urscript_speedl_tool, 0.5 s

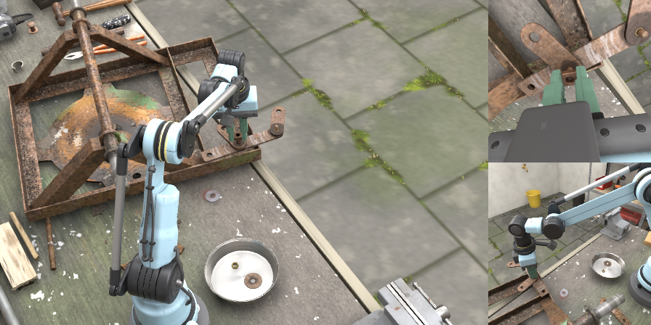R -83 1203 1103, 0 100 0, 100 0 3, 18. Camera 1299, -4 76 64, 100 6 0

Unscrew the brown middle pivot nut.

speedl(in_tool([0.000, 0.001, -0.001, 0.00, -0.01, -2.14]), a=5)
rq_move(254)
